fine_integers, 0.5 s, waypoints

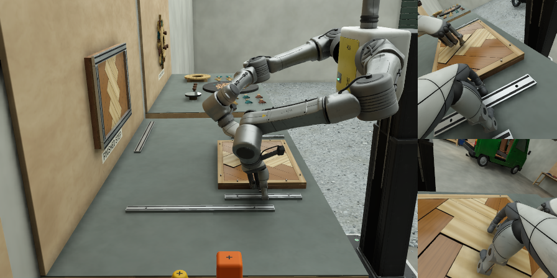R 520 167 28, -18 -14 -97, -69 73 2, 26, tips 15 20 123, 17 77 124, 7 48 68, -11 46 60. L 492 450 7, -23 13 -96, 5 99 12, 19, tips 16 -26 122, 17 -75 123, 7 -47 80, -11 -43 72. Base. Camera 662 1563 579, 0 -95 -32, -100 0 -2
52016,16723,2819,10819,-27137,887,2612,1470,2046,12261,1714,7739,12436,717,4816,6796,-1080,4628,6035,49180,44963,681,-470,-28983,-1844,1879,1566,-2599,12199,1737,-7481,12333,703,-4716,8012,-1072,-4329,7190,0,0,0

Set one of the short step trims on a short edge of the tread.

52043,16664,2856,10824,-27137,885,3411,1359,1528,12556,1613,8491,12530,717,4666,7502,-1080,4378,6642,49187,44951,680,-471,-28984,-1842,0,1722,-3343,12199,1819,-6695,12339,705,-4711,8008,-1072,-4256,7138,-4,4,-1
